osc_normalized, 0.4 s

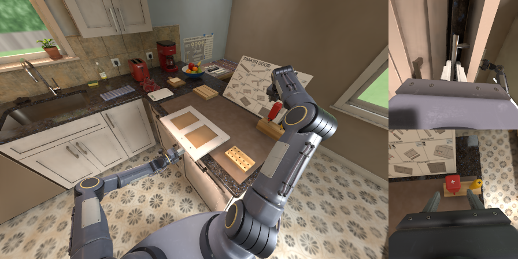R 499 -698 1174, 16 -51 -85, -95 -31 1, 66. L 563 -147 894, 29 -96 1, 0 1 100, 11. Base. Head -19 45. Camera 51 -29 1596, 67 -23 -71, -33 -94 0

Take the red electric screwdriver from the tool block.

[-0.003, 0.001, 0.000, 0.000, 0.000, 0.000, -0.20, 0.000, 0.000, 0.000, 0.000, 0.000, 0.000, 1.00, 0.000, 0.000, 0.000, 0.000, 0.000]
